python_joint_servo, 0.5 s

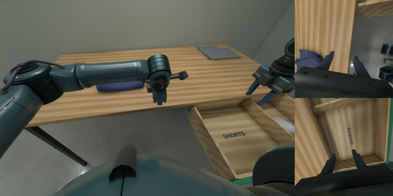R joints -6 116 -12 100 114 -69 -87, 365 -508 906, 0 0 -100, -100 -1 0, 51. L joints 87 1 -89 93 -116 82 -7, 454 -120 887, 39 -18 -90, -90 14 -41, 60. Torso joints 310. Base. Head -9 46. Camera 109 -12 1239, 69 -11 -72, -15 -99 0
right.servo_j([-0.100, 2.027, -0.217, 1.745, 1.993, -1.205, -1.511])
right.gripper.move(0.051)
left.servo_j([1.516, 0.025, -1.547, 1.620, -2.031, 1.426, -0.127])
left.gripper.move(0.060)
torso.move(0.310)
base.move(0.000, 0.000, 0.000)
head.move(-0.152, 0.799)

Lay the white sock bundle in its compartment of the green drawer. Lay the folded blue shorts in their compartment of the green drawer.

right.servo_j([-0.093, 2.026, -0.224, 1.746, 1.993, -1.205, -1.513])
left.servo_j([1.517, 0.022, -1.547, 1.620, -2.032, 1.427, -0.125])
base.move(0.067, 0.047, -0.001)
head.move(-0.151, 0.796)
